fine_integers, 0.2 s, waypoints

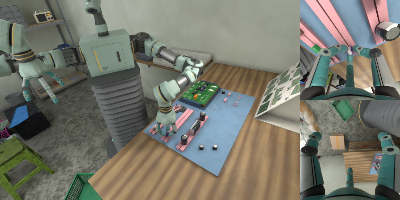R 354 -282 318, 0 0 -100, 0 100 0, 142, tips 0 -82 147, 71 41 147, -71 41 147. L 519 178 45, 0 0 -100, 84 54 0, 17, tips 0 16 146, 15 -9 146, -13 -8 147. Base. Camera 996 19 624, -79 16 -59, 28 95 -12
35426,-28247,31776,2,-31393,-31,14210,0,-8183,14668,7070,4081,14674,-7071,4080,14674,51863,17820,4539,15086,27526,18,1703,0,1649,14634,1527,-860,14624,-1346,-775,14689,0,0,0

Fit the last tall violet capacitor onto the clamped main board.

35414,-28243,31781,2,-31403,-16,14210,0,-8180,14669,7067,4080,14675,-7068,4079,14675,51865,17824,4545,15085,27527,20,0,0,1249,14634,1210,-706,14622,-846,-475,14589,15,3,-2
